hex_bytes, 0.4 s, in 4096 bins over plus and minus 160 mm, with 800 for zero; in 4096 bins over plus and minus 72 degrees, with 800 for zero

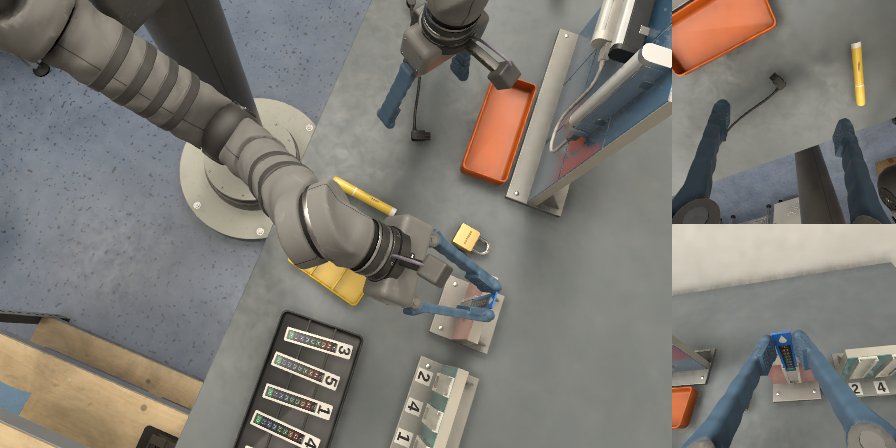R 186 607 52, 83 50 -27, -31 1 -95, 21. L 131 644 362, 0 100 0, -82 0 -57, 124. Camera 792, 0 97 24, 100 0 0

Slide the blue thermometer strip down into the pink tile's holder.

6648018ED800800800FFF800800800800800800000
